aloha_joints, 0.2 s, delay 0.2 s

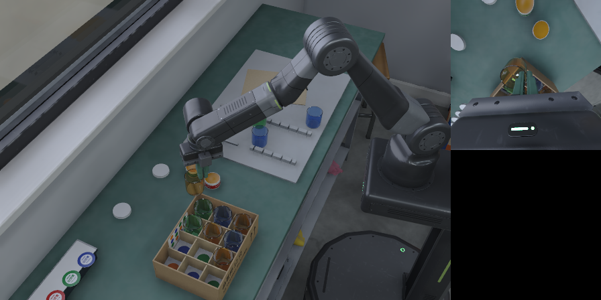R joints -27 52 66 0 62 82, 629 218 985, 1 0 -100, -82 -58 -1, 4. Torso joints 535. Base. Camera 292 1100 2066, 20 -66 -72, -96 -28 -1
[-0.474, 0.902, 1.152, -0.003, 1.079, 1.429, 0.04, 0.535, 0.000, 0.000, 0.000]

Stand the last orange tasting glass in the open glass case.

[-0.611, 0.985, 0.982, -0.001, 1.163, 1.564, 0.00, 0.535, 0.000, 0.000, 0.000]
